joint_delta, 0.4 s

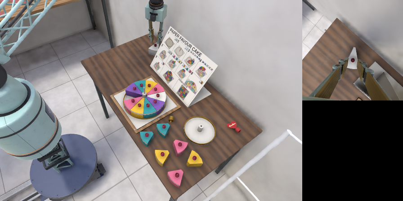R joints -10 58 78 0 44 -23, 950 164 113, 0 0 -100, 55 -83 0, 38. Torso joints 201. Base. Camera 265 -797 971, 33 49 -80, 83 -56 0

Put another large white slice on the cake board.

R501516500501483499500 B500500500
